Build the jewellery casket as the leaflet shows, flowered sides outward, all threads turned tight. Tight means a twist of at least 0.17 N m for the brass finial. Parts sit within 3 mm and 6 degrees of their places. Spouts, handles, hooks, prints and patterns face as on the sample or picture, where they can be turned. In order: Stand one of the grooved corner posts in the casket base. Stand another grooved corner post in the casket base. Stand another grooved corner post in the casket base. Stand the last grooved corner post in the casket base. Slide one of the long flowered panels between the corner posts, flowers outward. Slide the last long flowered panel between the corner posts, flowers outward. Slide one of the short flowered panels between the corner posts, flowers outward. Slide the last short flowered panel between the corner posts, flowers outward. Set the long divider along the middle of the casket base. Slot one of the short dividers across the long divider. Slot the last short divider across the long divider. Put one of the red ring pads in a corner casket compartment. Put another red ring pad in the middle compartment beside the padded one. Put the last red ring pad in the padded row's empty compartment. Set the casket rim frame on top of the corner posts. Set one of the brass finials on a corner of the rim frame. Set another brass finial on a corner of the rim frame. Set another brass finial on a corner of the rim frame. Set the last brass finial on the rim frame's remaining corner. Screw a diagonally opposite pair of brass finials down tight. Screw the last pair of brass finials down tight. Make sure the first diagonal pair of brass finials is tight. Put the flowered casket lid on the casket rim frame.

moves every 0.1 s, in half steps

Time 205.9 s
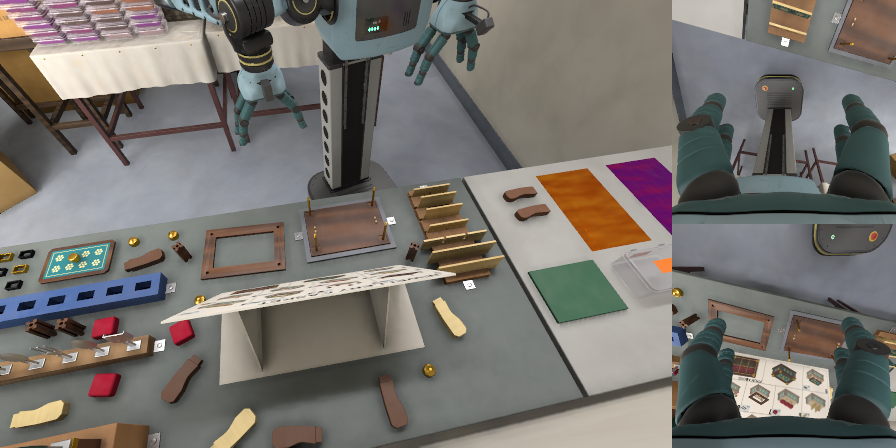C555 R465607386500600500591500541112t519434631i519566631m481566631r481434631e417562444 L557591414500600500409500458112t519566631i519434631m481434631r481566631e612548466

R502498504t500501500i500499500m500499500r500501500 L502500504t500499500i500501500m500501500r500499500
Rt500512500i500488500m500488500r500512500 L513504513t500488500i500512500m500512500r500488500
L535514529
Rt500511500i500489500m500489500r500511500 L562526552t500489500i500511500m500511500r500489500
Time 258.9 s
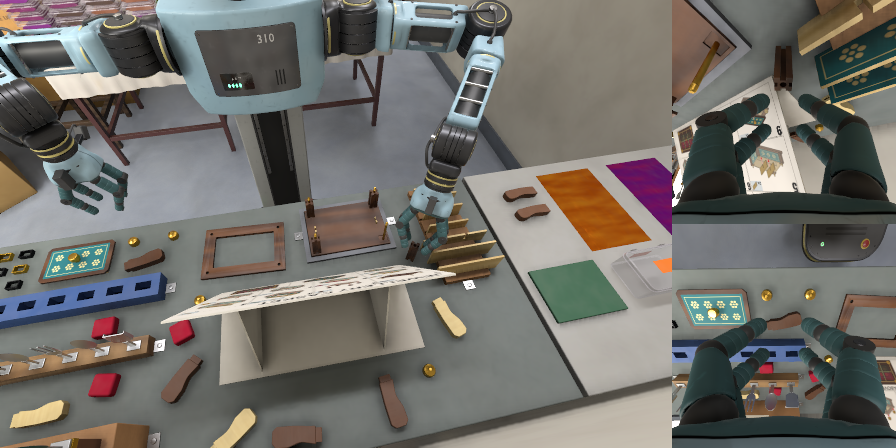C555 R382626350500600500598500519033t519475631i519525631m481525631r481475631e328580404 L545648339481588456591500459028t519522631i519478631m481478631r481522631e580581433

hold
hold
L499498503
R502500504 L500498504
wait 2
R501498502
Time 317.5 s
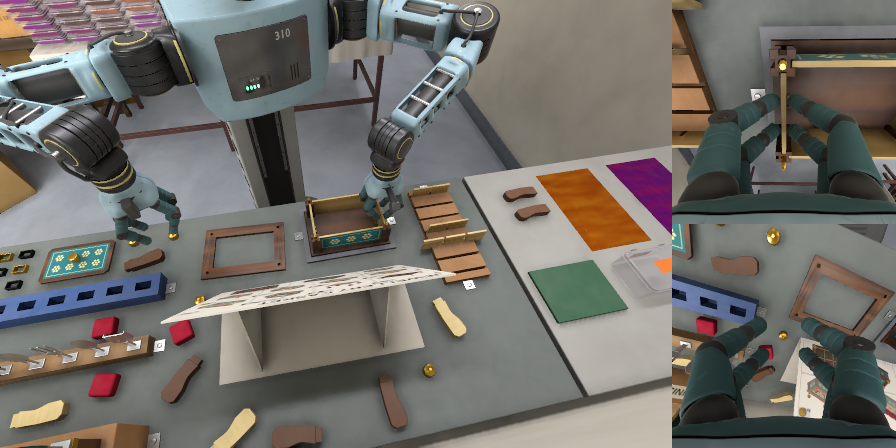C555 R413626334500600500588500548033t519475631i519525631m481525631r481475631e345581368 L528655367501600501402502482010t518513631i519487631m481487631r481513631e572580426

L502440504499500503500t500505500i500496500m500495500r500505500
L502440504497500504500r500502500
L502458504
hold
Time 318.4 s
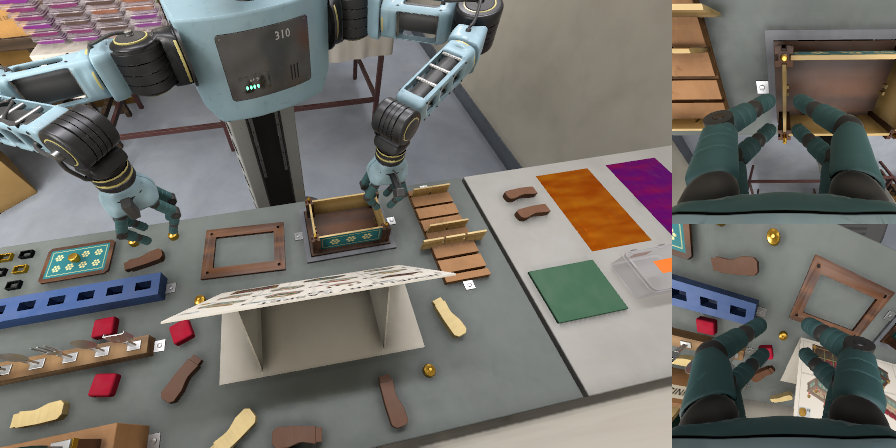C555 R413626334500600500588500548033t519475631i519525631m481525631r481475631e345581368 L528646368500600500402500482016t518516631i519484631m481483631r481516631e573576428

L519450497500484500500
L547438487500460500500
L574446478500434500500
L606468471500408500500e507488523
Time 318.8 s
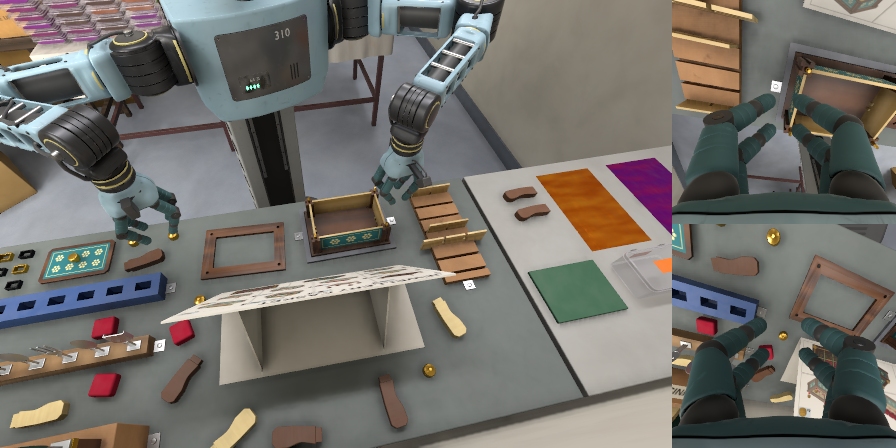C555 R413626334500600500588500548033t519475631i519525631m481525631r481475631e345581368 L536636365500600500410500457016t518516631i519484631m481484631r481516631e574573431

L630488464500390500500e505496515
L643508459500378500500e503504505
L647522459500374500500e500510496
L643532459499376498500
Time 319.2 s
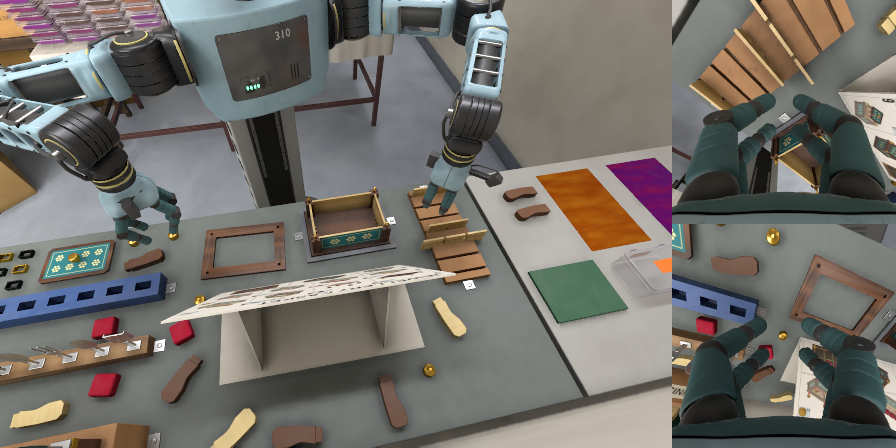C555 R413626334500600500588500548033t519475631i519525631m481525631r481475631e345581368 L560638358498600500460500408016t518516631i519484631m481484631r481516631e574573433

L636538463501384497500
L613552470500402496500
L585568477500426496500
L552574487498454496500
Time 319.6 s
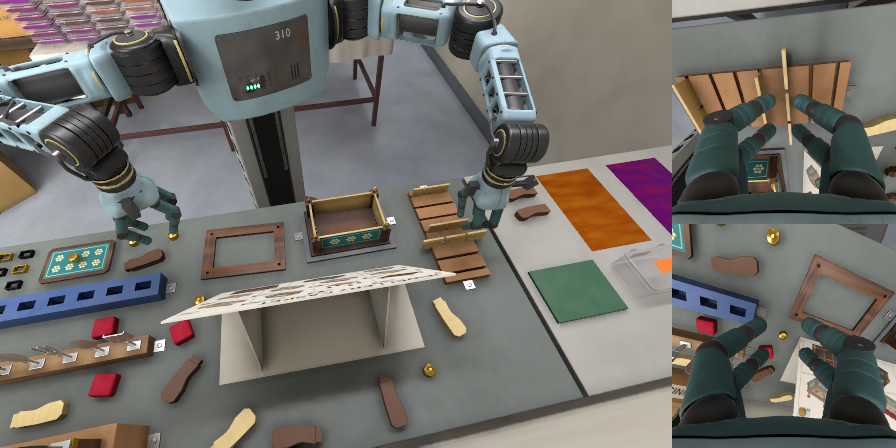C555 R413626334500600500588500548033t519475631i519525631m481525631r481475631e345581368 L579647353499600501514501401016t518516631i519484631m481484631r481516631e573577428

L524568495
L508544498
L501522502
hold
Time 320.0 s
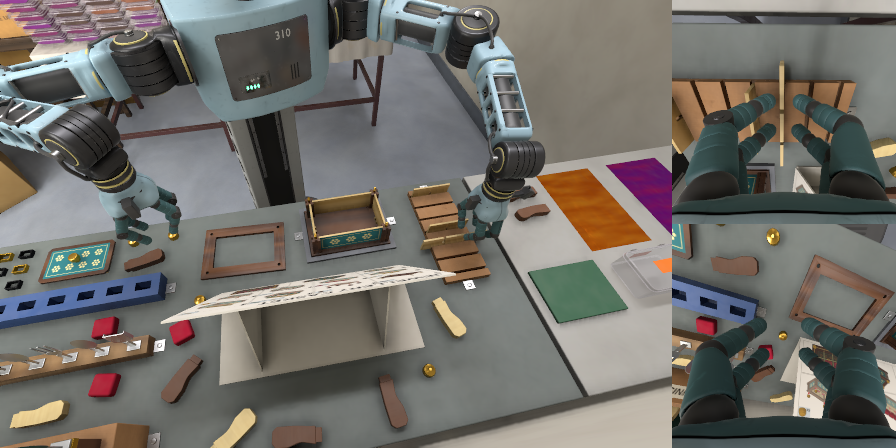C555 R413626334500600500588500548033t519475631i519525631m481525631r481475631e345581369 L581654352500600500520500402016t518516631i519484631m481484631r481516631e572581426

hold
hold
L496512502
L493524504
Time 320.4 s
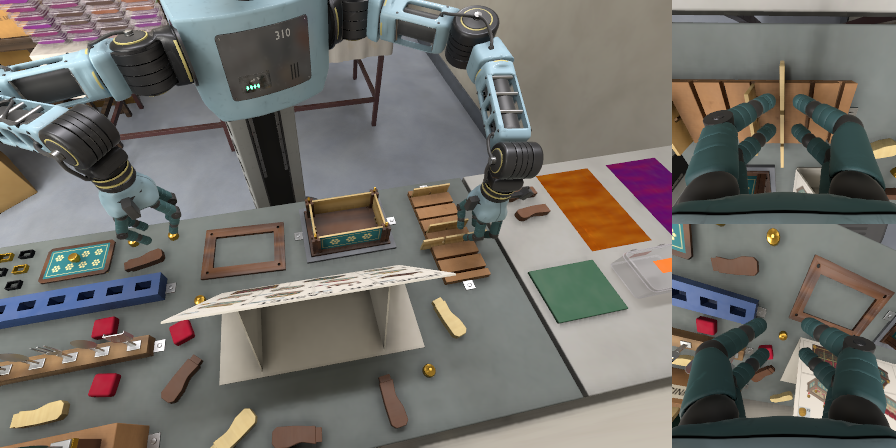C555 R413626334500600500588500548033t519475631i519525631m481525631r481475631e345581368 L581655352500600500520500402016t518516631i519484631m481484631r481516631e572582426

L493534504
L496532504t500496500i500505500m500506500r500495500
L497524504
L499514503t500496500i500505500m500506499r500495500
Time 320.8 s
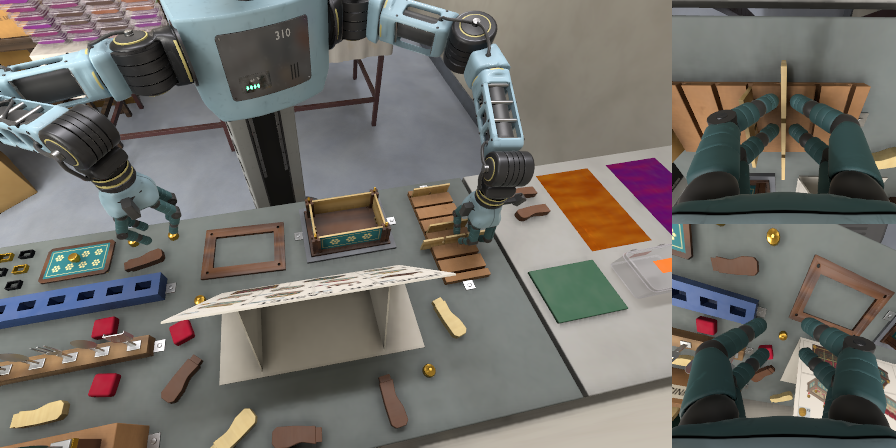C555 R413626334500600500588500548033t519475631i519525631m481525631r481475631e345581368 L580660352500600500520500402009t518513631i519488631m481488631r481513631e572584426

Lt500496501i500505500m500506500r500495500
Lt500496500i500505500m500505500r500495500
Lt500495500i500505500m500505500r500495500
Lt500498500i500501500m500501500r500499500
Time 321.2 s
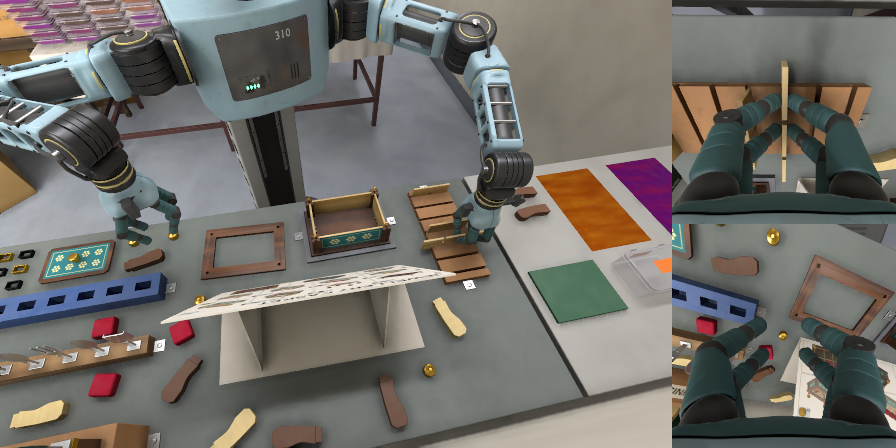C555 R413626334500600500588500548033t519475631i519525631m481525631r481475631e345581368 L580661352500600500520500402002t518509631i519491632m481491632r481510632e572584426

L499494503t500489495i500517492m500518491r500483492
L499488503t500479488i500531479m500532478r500469479
L499468503t500473481i500540467m500540466r500460467
L501454502t500474482i500538468m500539467r500461468
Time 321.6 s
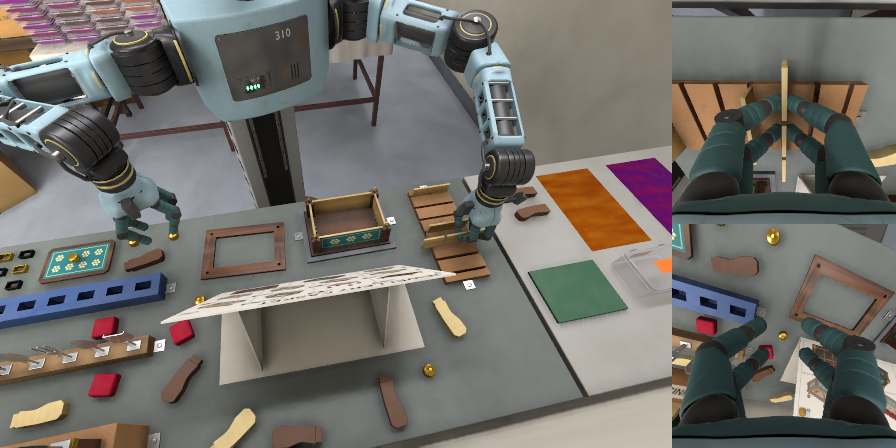C555 R413626334500600500588500548033t519475631i519525631m481525631r481475631e345581368 L580658352500600500520500402000t518507630i519493631m481493631r481507631e572583426

L501458502r500462469
Lt500475484
hold
hold
hold
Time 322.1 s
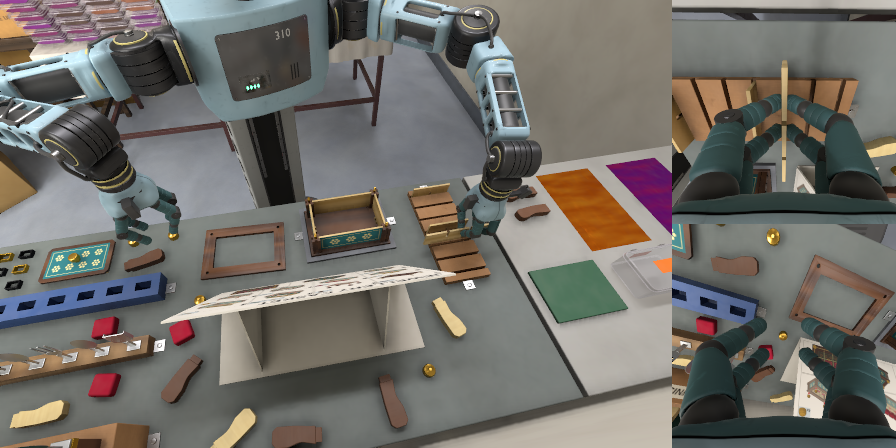C555 R413626334500600500588500548033t519475631i519525631m481525631r481475631e345581368 L580654352500600500520500402000t518507630i519493630m481493631r481508631e572581427

L487478505
L471454508
L450424512
L432408516
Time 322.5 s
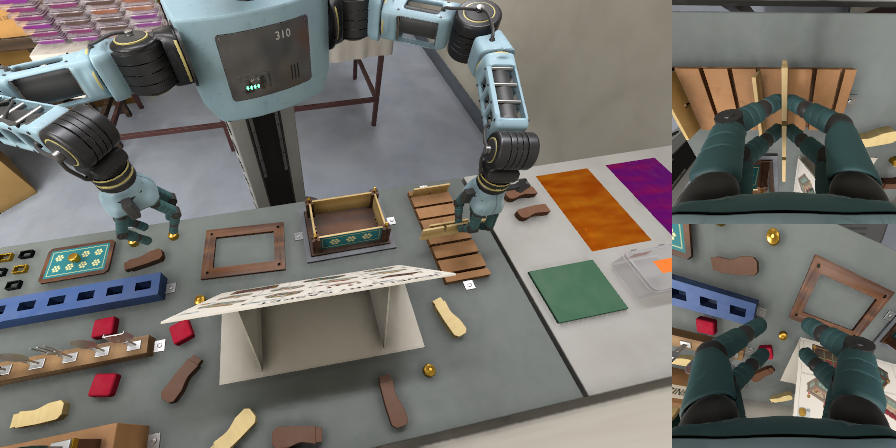C555 R413626334500600500588500548033t519475631i519525631m481525631r481475631e345581368 L576648353500600500520500402000t518507630i519493630m481493631r481508631e573579429

L410410521501500502500e503456514
L391426524e499462507
L375454527e496468500
L362476529
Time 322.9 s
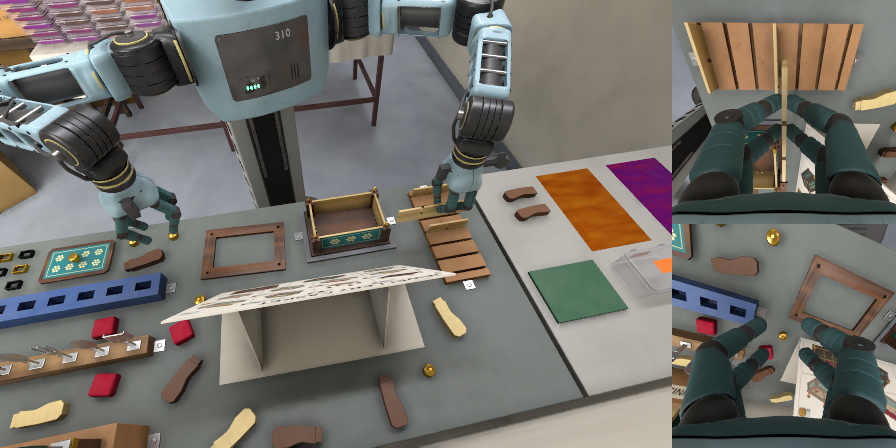C555 R413626334500600500588500548033t519475631i519525631m481525631r481475631e345581368 L559635356500600499520499402000t518507630i519493630m481493631r481508631e574572431

L359494531504500503500
L357506532
L359516531
L361524530
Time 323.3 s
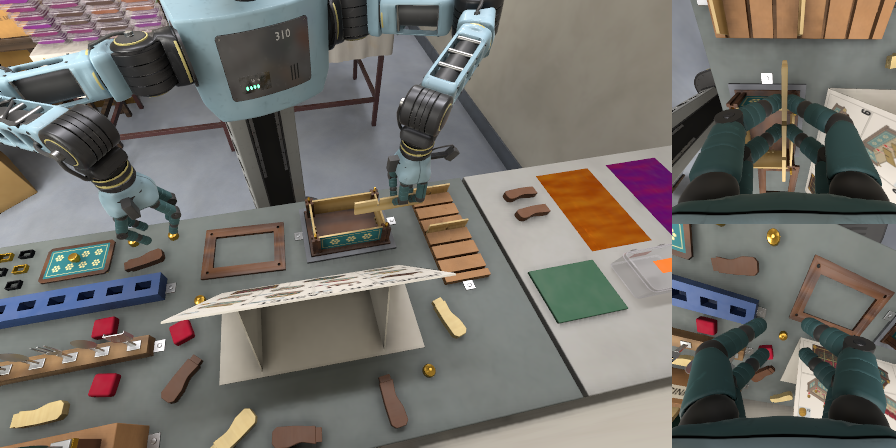C555 R413626334500600500588500548033t519475631i519525631m481525631r481475631e345581368 L535635361500600501520501402000t518507630i519493630m481493631r481508631e571570427

L375530527
L394534524
L428538518500500504500
L461538511
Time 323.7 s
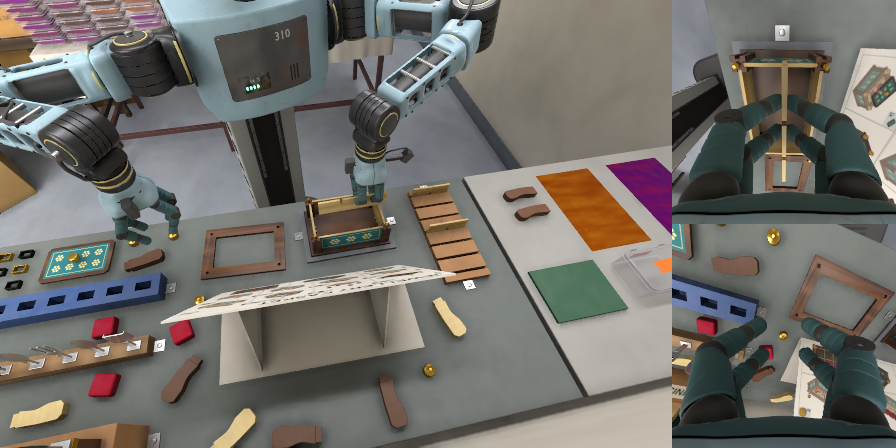C555 R413626334500600500588500548033t519475631i519525631m481525631r481475631e345581368 L516640364500600501520501402000t518507630i519493630m481493631r481508631e567571419

L485528505
hold
L499504503
hold
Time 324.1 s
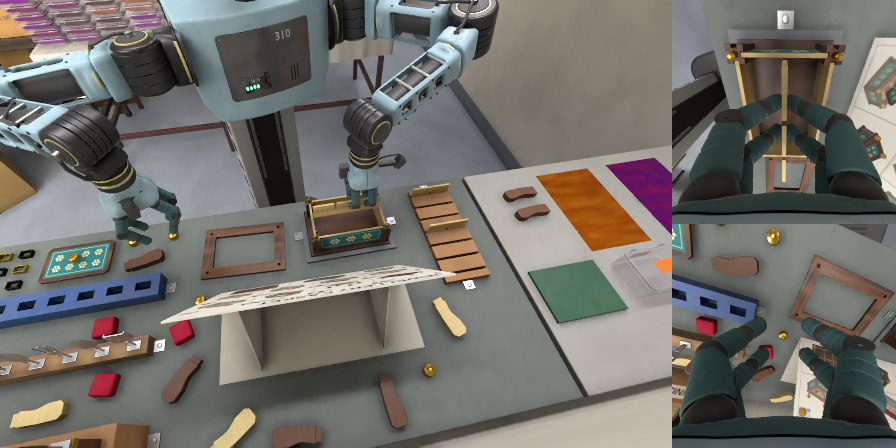C555 R413626334500600500588500548033t519475631i519525631m481525631r481475631e345581368 L514644365498600501520501402000t518507630i519493630m481493631r481508631e567573418

hold
hold
L501508502
L501516502
L501528502
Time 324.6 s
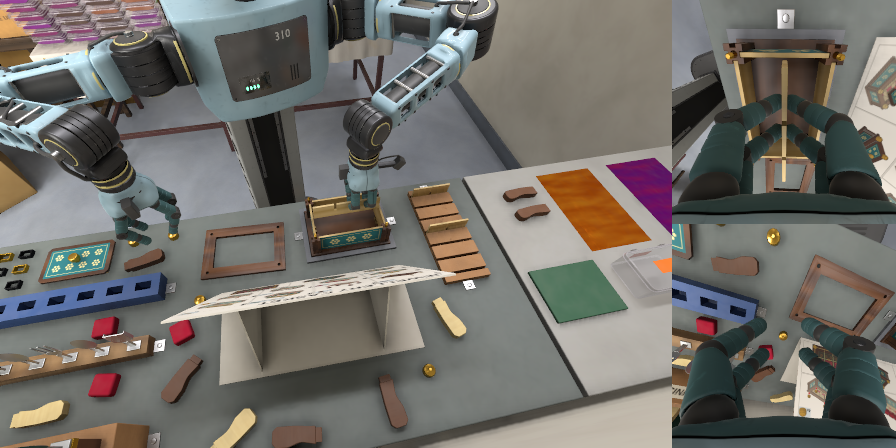C555 R413626334500600500588500548033t519475631i519525631m481525631r481475631e345581368 L514645365498600501520501402000t518507630i519493630m481493631r481508631e567574418

L501534502
L501546502
L500552504t500476485r500462468
L500546504e496514493
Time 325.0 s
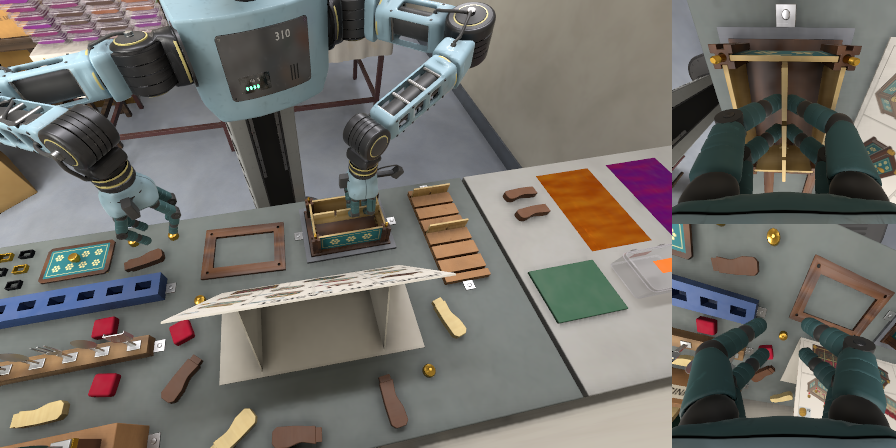C555 R413626334500600500588500548033t519475631i519525631m481525631r481475631e345581368 L514653365498600501520501402000t518507630i519493630m481493631r481507631e566577417

L501532502
L501522502
L501516502
L499516503
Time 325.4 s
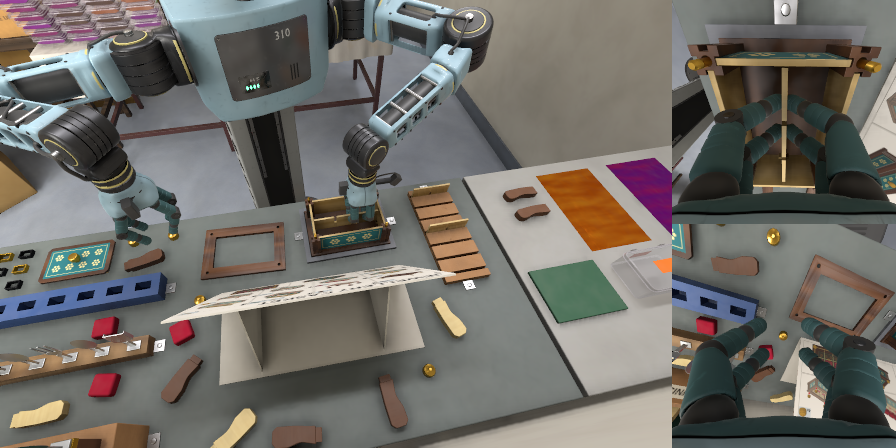C555 R413626334500600500588500548033t519475631i519525631m481525631r481475631e345581368 L514658365498600501520501402000t518507630i519493630m481493631r481507630e566578416

L499516503
hold
hold
hold
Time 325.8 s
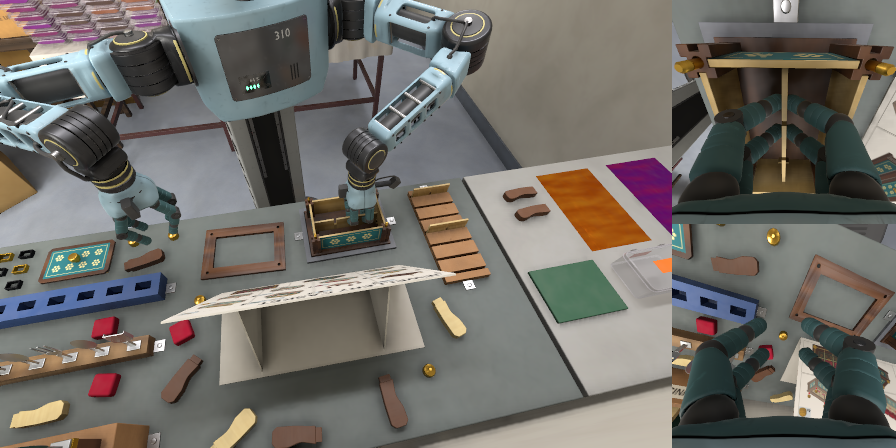C555 R413626334500600500588500548033t519475631i519525631m481525631r481475631e345581368 L514660365498600501520501402000t518507630i519493630m481493631r481507630e566579416

L502502504t500481489i500531478m500532477r500469478
Lt500493497i500512494m500512494r500488494
Lt500501500i500499500m500499500r500501500
L501496502t500503500i500497500m500497500r500503500
L501476502t500505500i500495500m500495500r500505500
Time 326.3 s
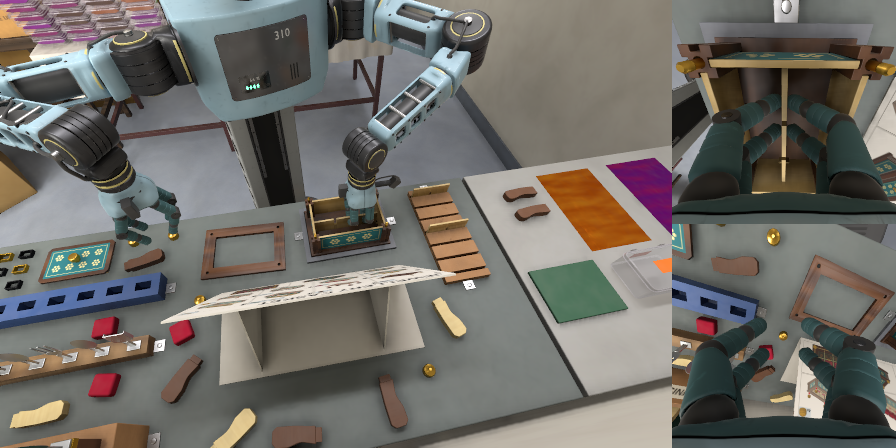C555 R413626334500600500588500548033t519475631i519525631m481525631r481475631e345581368 L514660365498600501520501402004t518510630i519490631m481490631r481510631e566579416

L501454502t500507501i500493500m500492500r500506500
L501440502499502498500r500505500
L502440504498500496500t500502501m500496500
L502458504
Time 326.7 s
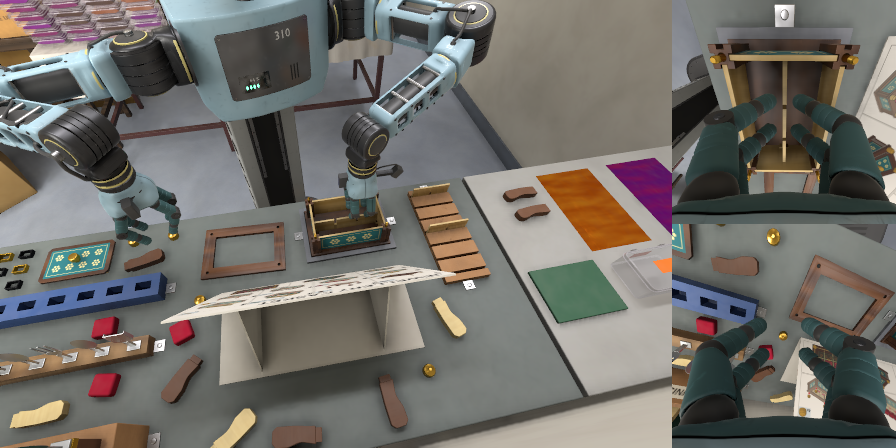C555 R413626334500600500588500548033t519475631i519525631m481525631r481475631e345581368 L514650365499600500519500402015t518516631i519484631m481484631r481516631e566576417

hold
L501494502
hold
Lt500501500
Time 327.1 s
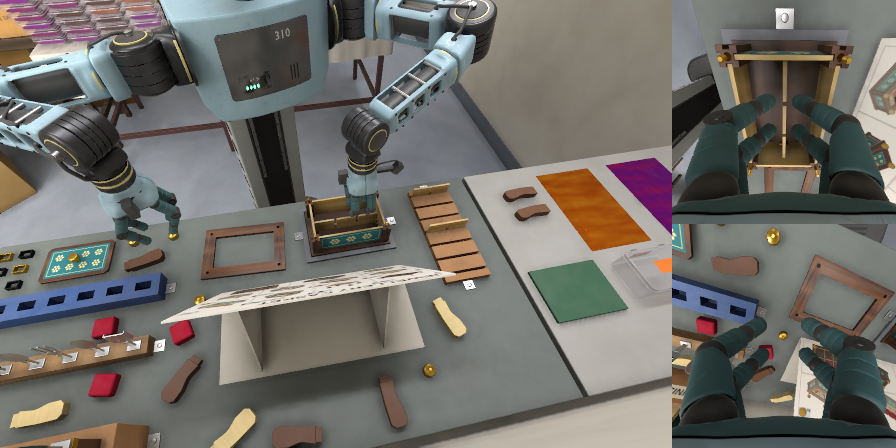C555 R413626334500600500588500548033t519475631i519525631m481525631r481475631e345581368 L514649365500600500520500402015t518515631i519484631m481484631r481516631e566574417

hold
hold
hold
hold
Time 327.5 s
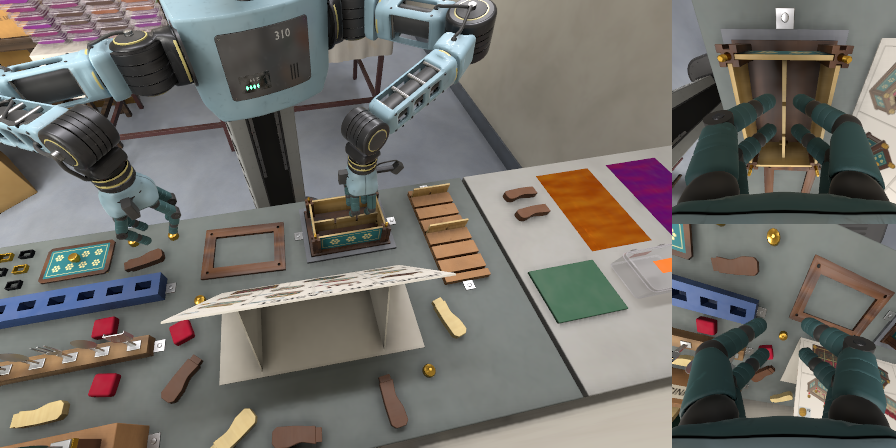C555 R413626334500600500588500548033t519475631i519525631m481525631r481475631e345581368 L514649365500600500520500402016t518516631i519484631m481484631r481516631e566574417

hold
hold
hold
hold
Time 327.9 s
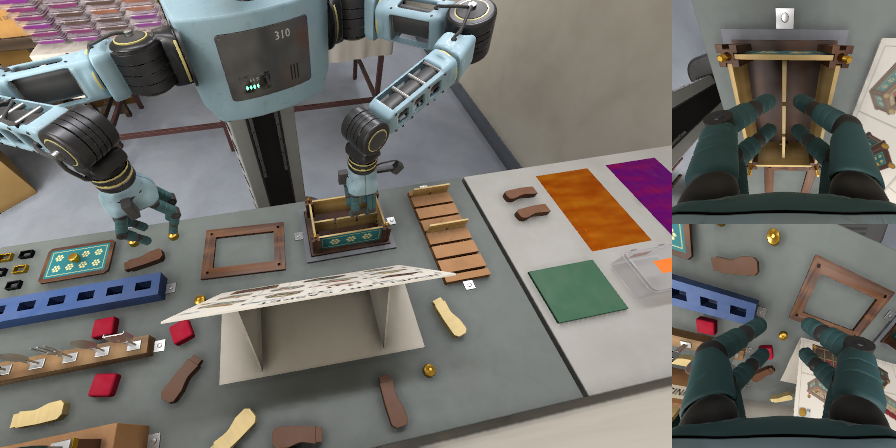C555 R413626334500600500588500548033t519475631i519525631m481525631r481475631e345581368 L514649365500600500520500402016t518516631i519484631m481484631r481516631e566574417

hold
hold
hold
L522484513
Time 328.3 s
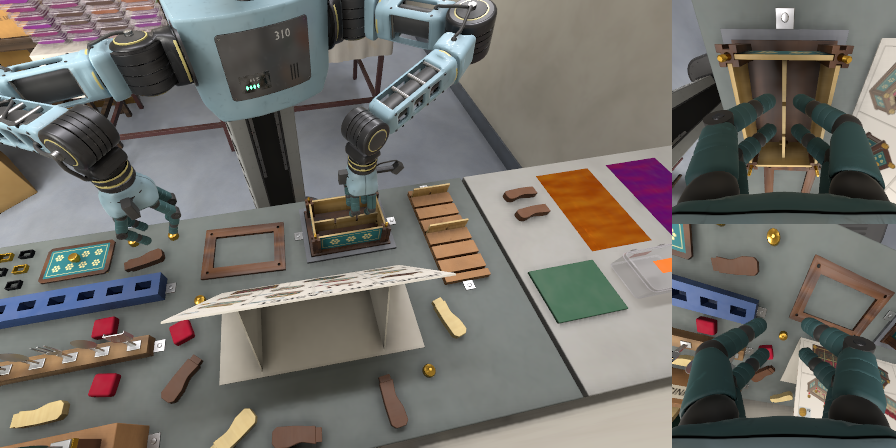C555 R413626334500600500588500548033t519475631i519525631m481525631r481475631e345581368 L514649365500600500520500402016t518516631i519484631m481484631r481516631e566574417

L548468525
L582450542
L607446556
L625458565
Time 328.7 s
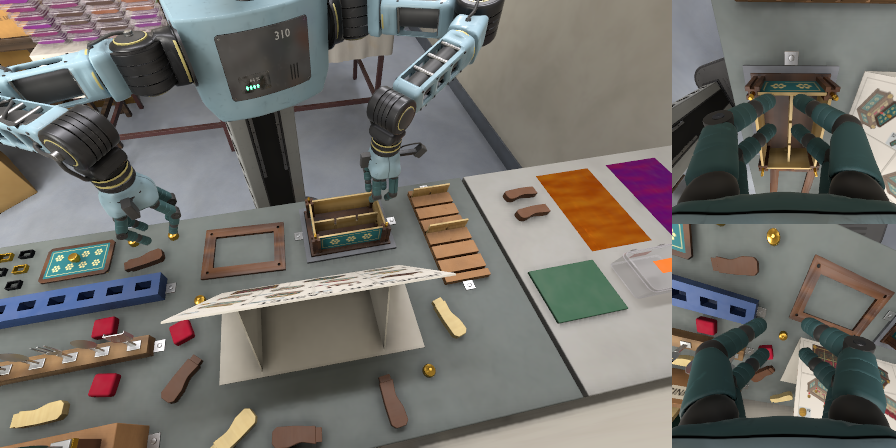C555 R413626334500600500588500548033t519475631i519525631m481525631r481475631e345581368 L528641372499600499520499402016t518516631i519484631m481484631r481516631e573572429

L633480569e539502630
L636510570e528512627
L635536568
L625556567
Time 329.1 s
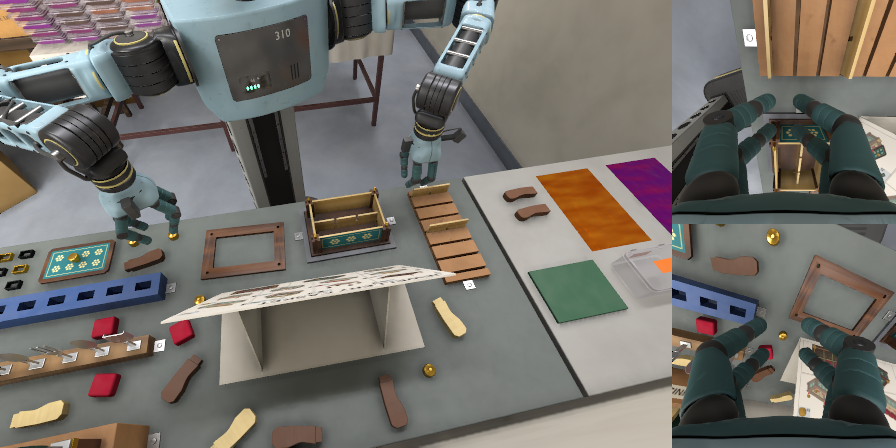C555 R413626334500600500588500548033t519475631i519525631m481525631r481475631e345581368 L551643383499600499520499402016t518516631i519484631m481484631r481516631e578574451

L613566560
L583564545
L553554529
L526536516501500497500
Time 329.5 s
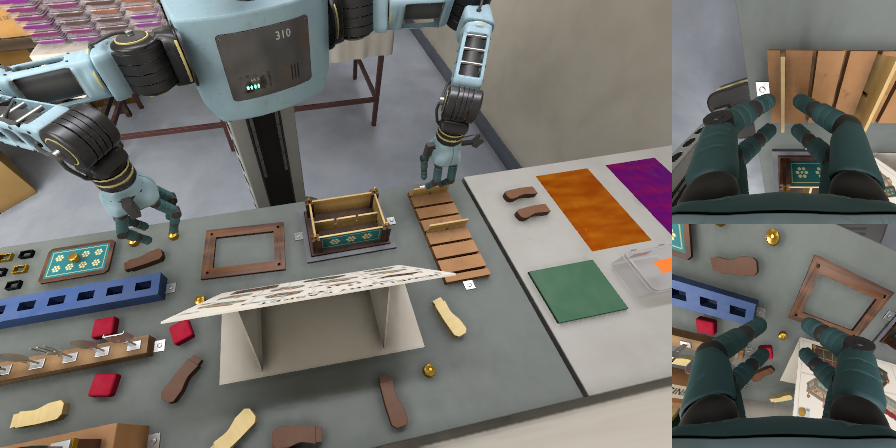C555 R413626334500600500588500548033t519475631i519525631m481525631r481475631e345581368 L564653390499600500520500402016t518516631i519484631m481484631r481516631e579579463

hold
hold
hold
hold
L498512501
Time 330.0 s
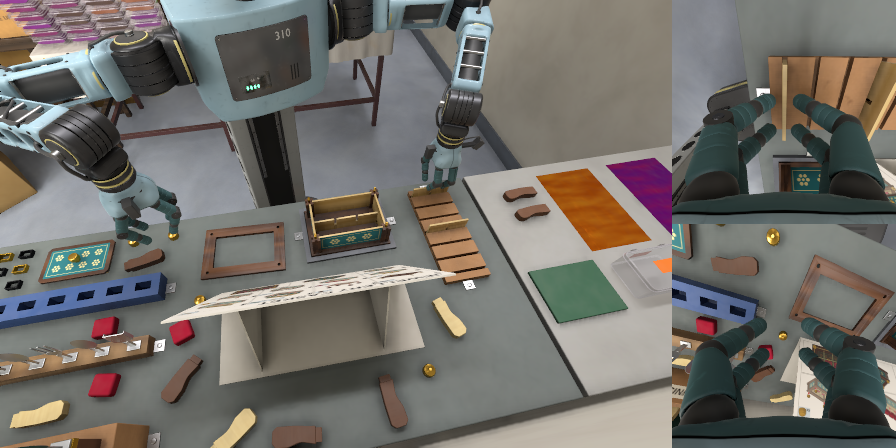C555 R413626334500600500588500548033t519475631i519525631m481525631r481475631e345581368 L565654390500600500520500402016t518516631i519484631m481484631r481516631e579580463

L498526501
L498534501
L498532501t500494500i500505500m500505500r500495500
L499522503
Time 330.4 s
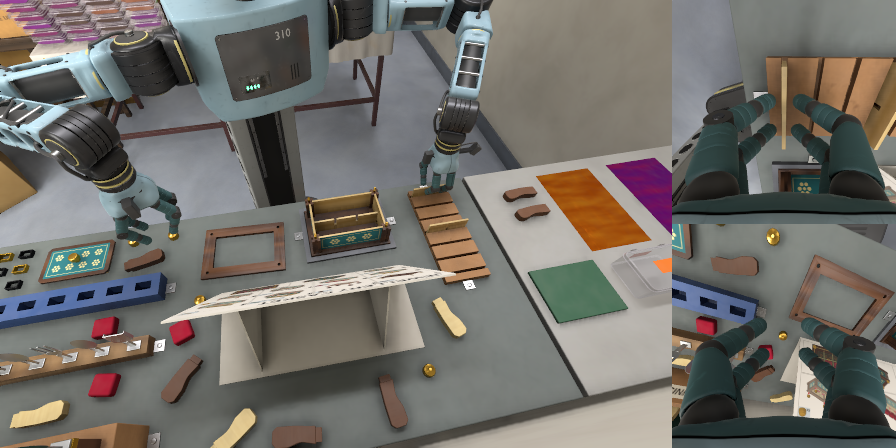C555 R413626334500600500588500548033t519475631i519525631m481525631r481475631e345581368 L565659390500600500520500402014t518515631i519485631m481485631r481515631e579581462

L499514503t500494500m500505500
Lt500494500i500505500m500505500r500495500
Lt500494500i500505500m500505500r500495500
Lt500497500i500505500m500505500r500495500
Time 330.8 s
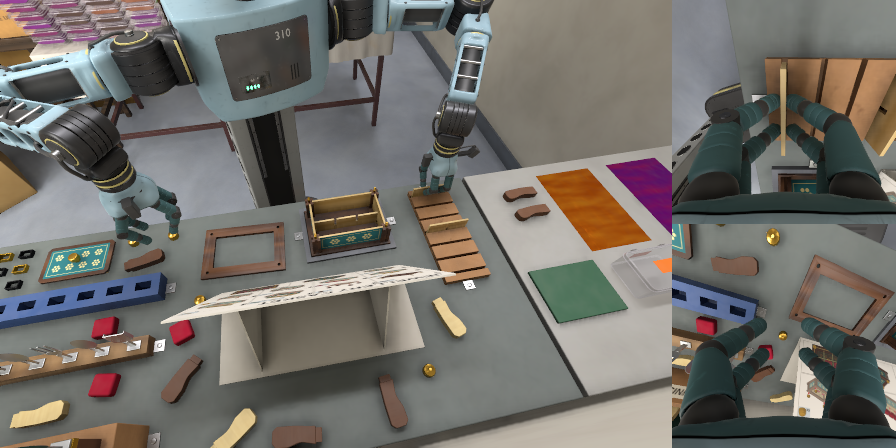C555 R413626334500600500588500548033t519475631i519525631m481525631r481475631e345581368 L565661390500600500520500402002t518508632i519490631m481490631r481509631e579581461

Lt500500499i500499500m500501500r500498500
L500496500t500487493i500517491m500517491r500484492
L500488500t500477486i500531479m500532479r500470480
L500468500t500471480i500540468m500540467r500461468
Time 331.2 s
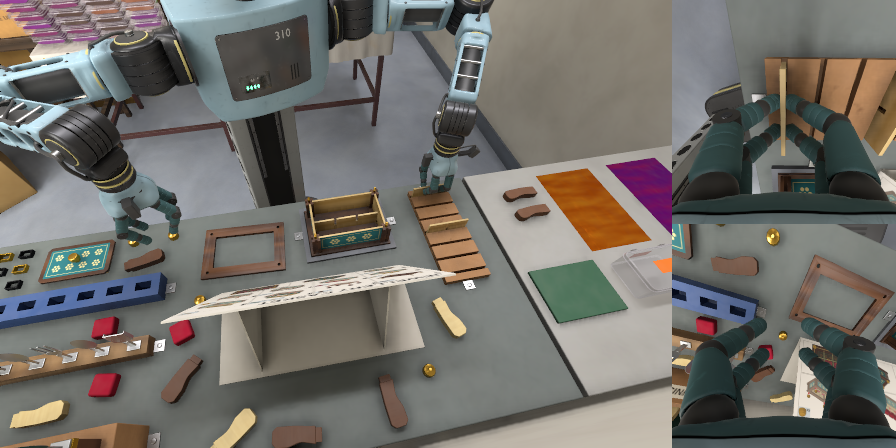C555 R413626334500600500588500548033t519475631i519525631m481525631r481475631e345581368 L565660390500600500520500402000t518507631i519491631m481492631r481507631e579581461

L499454503t500472481
L499460503t500473482m500539468r500463470
L499478503
hold
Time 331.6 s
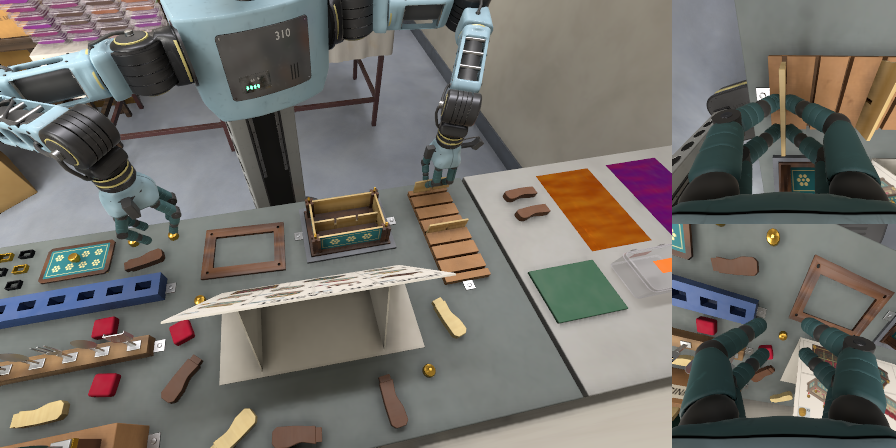C555 R413626334500600500588500548033t519475631i519525631m481525631r481475631e345581368 L565654390500600500520500402000t518506630i519492630m481492631r481507630e579580463

hold
hold
L482482496500512500500
L464464487500526500500
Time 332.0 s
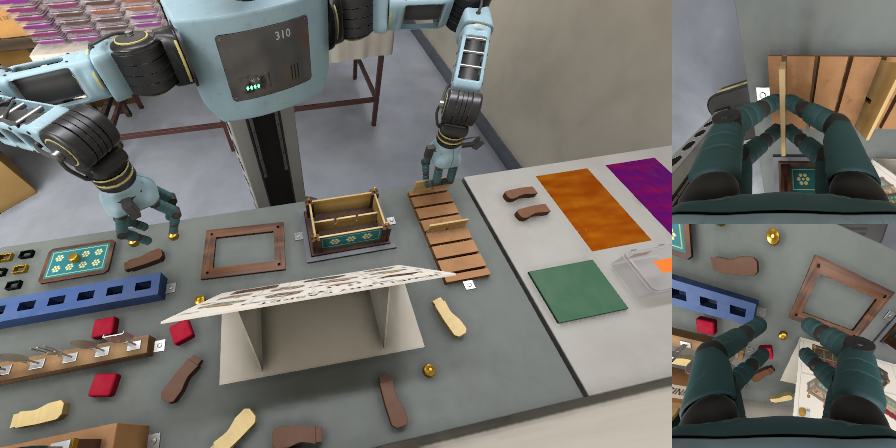C555 R413626334500600500588500548033t519475631i519525631m481525631r481475631e345581368 L564654390500600500518500402000t518506630i519492630m481492631r481507630e579580463

L438442475501542497500e502476463
L419428467501556497500e500466446
L401420458501568497500e495462424
L387422454502580499500e491460411
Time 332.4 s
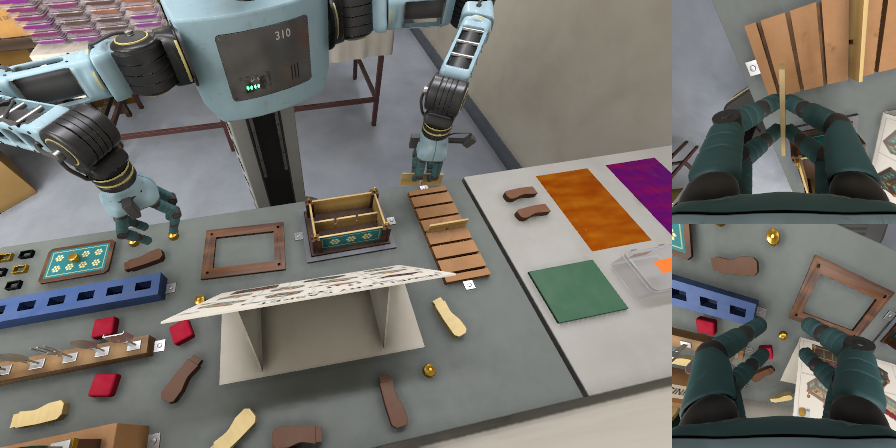C555 R413626334500600500588500548033t519475631i519525631m481525631r481475631e345581368 L552643385502600500488500401000t518506630i519492630m481492631r481507630e579575455

L376438448503588501500e483462395
L366458447503592501500e471466380
L362482444503594501500e457474370
L359500443503596501500
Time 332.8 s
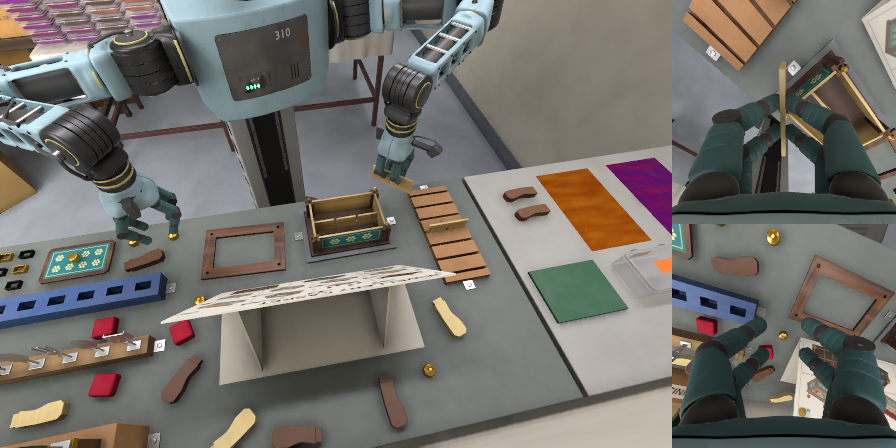C555 R413626334500600500588500548033t519475631i519525631m481525631r481475631e345581368 L530634375503600501440503420000t518506630i519492630m481492631r481507630e574569435

L362514444503596501500
L368524448503592501500
L385530455501580502500
L405532463501564502500
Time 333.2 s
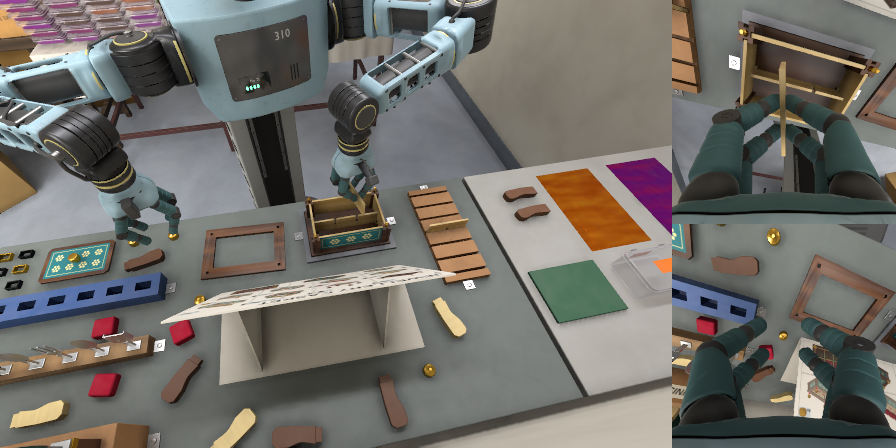C555 R413626334500600500588500548033t519475631i519525631m481525631r481475631e345581368 L508637366504600502407505463000t518506630i519492630m481492631r481507630e563569414

L436536476499542503500t500474483r500463469
L464538487499524503500
L487530496
L498516501498504501500
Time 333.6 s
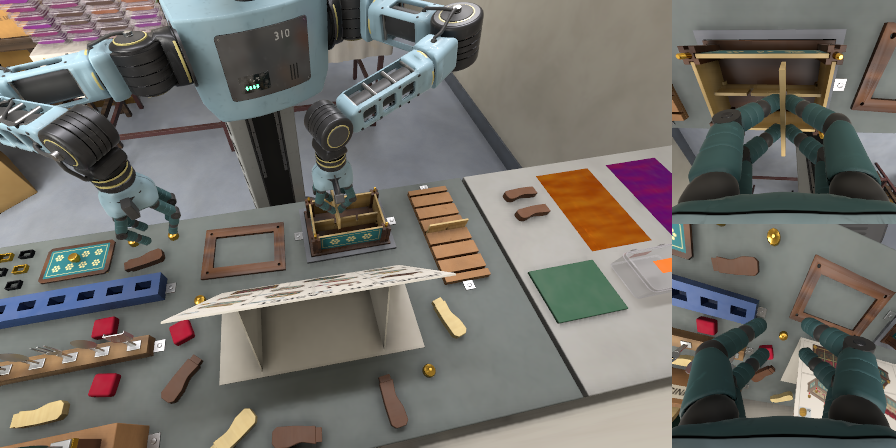C555 R413626334500600500588500548033t519475631i519525631m481525631r481475631e345581368 L500643362504600502402504482000t518506630i519492630m481492631r481507630e557573407

L501504502
hold
hold
L501508502
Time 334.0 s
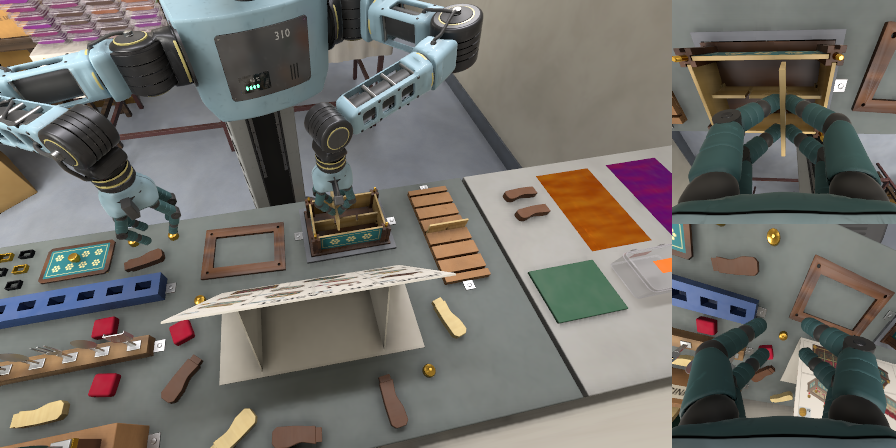C555 R413626334500600500588500548033t519475631i519525631m481525631r481475631e345581368 L500644362504600501402504483000t518506630i519492630m481492631r481507630e557573407

L501516502
L501524502
L501524502
L502524504
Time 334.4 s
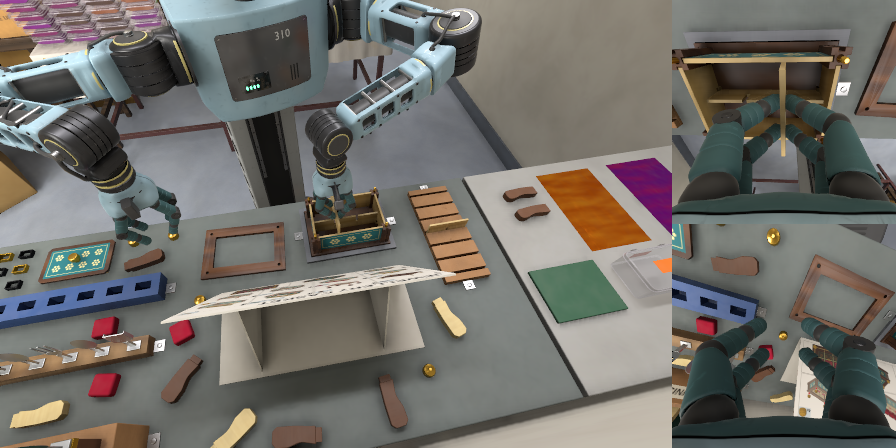C555 R413626334500600500588500548033t519475631i519525631m481525631r481475631e345581368 L500648362504600501402504482000t518506630i519492630m481492631r481507630e557575406

L502524504
L501528502
L501530502
L499528503
